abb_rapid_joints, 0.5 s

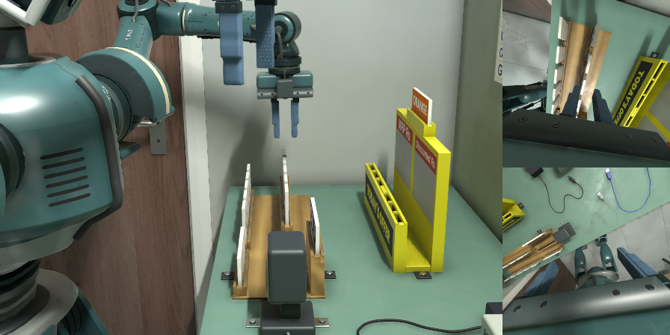R joints 145 12 -104 83 -37 98 -112, 352 -8 399, 0 0 -100, 0 -100 0, 110. L joints 44 121 -45 113 -69 84 -75, 258 521 188, 1 1 -100, 96 26 1, 24. Torso joints 379. Base. Camera 560 -674 495, -29 91 -30, 96 29 -3
T_ROB_R: MoveAbsJ [145.4,12.3,-103.7,83.0,-36.7,97.6,-112.5], vmax, fine, tool0;
T_ROB_R: g_MoveTo 110.0;
T_ROB_L: MoveAbsJ [44.5,121.0,-45.3,113.3,-69.1,84.2,-74.5], vmax, fine, tool0;
T_ROB_L: g_MoveTo 24.2;
Set_torso [379.4];
Set_base [0.0,0.0,0.0];

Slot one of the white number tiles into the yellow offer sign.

T_ROB_R: MoveAbsJ [145.4,12.3,-103.7,82.8,-36.7,97.7,-112.5], vmax, fine, tool0;
T_ROB_L: MoveAbsJ [54.2,133.1,-70.0,122.3,-73.6,71.2,-83.9], vmax, fine, tool0;
